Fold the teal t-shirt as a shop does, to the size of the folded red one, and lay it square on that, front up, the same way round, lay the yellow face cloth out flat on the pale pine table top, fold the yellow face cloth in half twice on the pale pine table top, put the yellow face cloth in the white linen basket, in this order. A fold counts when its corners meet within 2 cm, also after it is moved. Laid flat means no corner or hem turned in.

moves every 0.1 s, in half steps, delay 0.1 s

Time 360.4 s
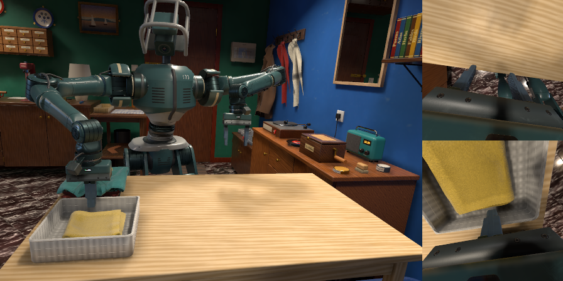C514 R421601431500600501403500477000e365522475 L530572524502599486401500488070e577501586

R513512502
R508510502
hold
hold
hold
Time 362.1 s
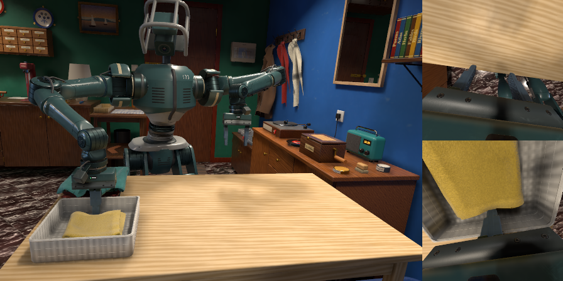C514 R423606431499600500403499476000e367524474 L530572524502599486401500488070e577501586

hold
R500500500
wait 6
R497502499
R496502500
R495500498
R494500497
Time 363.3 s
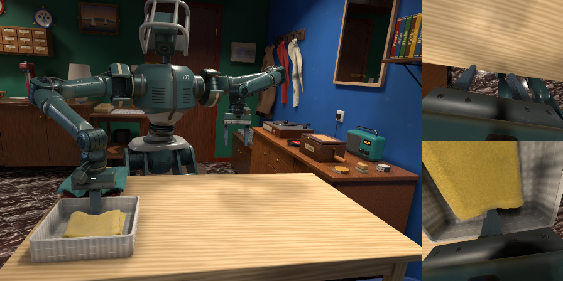C514 R422607431499600500403499476000e367524474 L530572524502599486401500488070e577501586

R492500498
R493502499499502498500
R495502498
R495500498
R495500498
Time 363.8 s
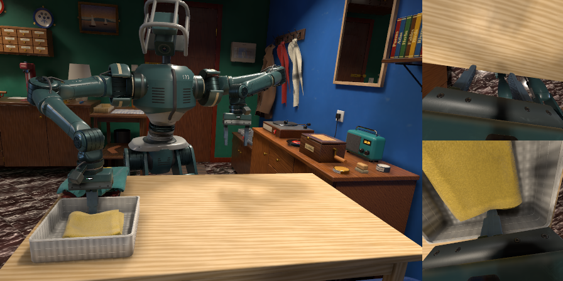C514 R421607431500600499403500477000e365524475 L530572524502599486401500488070e577502586

R496500497
R497500499
hold
hold
hold
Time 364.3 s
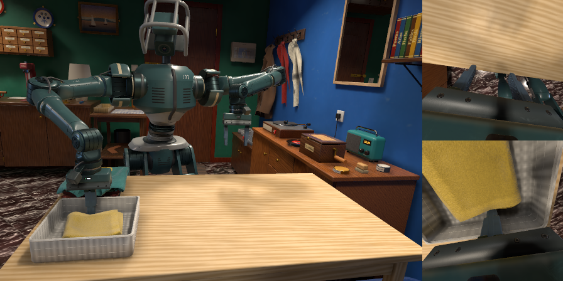C514 R420607431500600500403500477000e365524475 L530572524502599486401500488070e577501586

R500496500
R500490500
R500482500
R500476500
R499468503
R501464502500500500510
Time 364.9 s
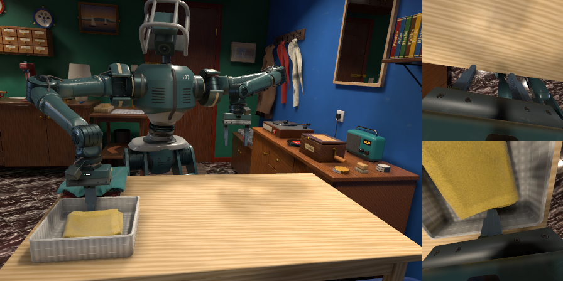C514 R420602431500600499403500477000e364522476 L530572524502599486401500488070e577501586

R507468496502500499508
R515472489502502499512
R525476484501504502500
R533480482501504502515
R535488481500504500500
